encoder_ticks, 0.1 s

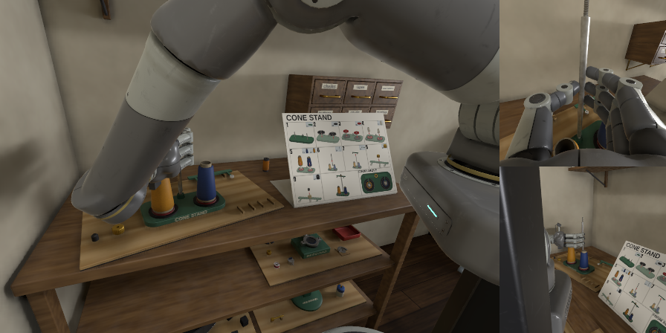R joints -35 66 -26 84 -95 94 -156, 698 -89 979, 19 -98 1, -98 -19 0, 6, tips 0 -17 175, 30 12 177, 0 12 178, -30 12 178. Torso joints 755. Base. Camera 347 447 1170, 24 -89 -38, -96 -28 5
1653,2804,1758,2998,970,3117,277,6,0,-17,175,30,12,177,0,12,178,-30,12,178,755,0,0,2048

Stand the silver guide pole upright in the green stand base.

1653,2808,1759,2996,970,3116,280,0,0,5,164,30,1,173,0,0,173,-30,1,173,755,0,0,2048
